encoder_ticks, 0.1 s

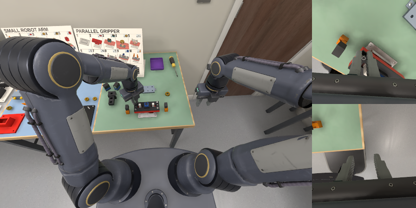R joints 13 1 16 119 -23 63 14, 337 -249 172, 0 0 -100, 0 -100 0, 40. L joints -38 37 -24 105 -7 46 56, 430 86 80, 0 0 -100, 54 -84 0, 9. Torso joints 431. Base. Head -4 58. Camera 41 -5 670, 53 -4 -85, -7 -100 0
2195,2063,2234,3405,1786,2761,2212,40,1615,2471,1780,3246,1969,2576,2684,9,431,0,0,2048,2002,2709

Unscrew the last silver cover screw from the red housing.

2196,2063,2234,3404,1787,2761,2211,40,1560,2484,1704,3252,2034,2571,2918,6,431,0,0,2048,2001,2709
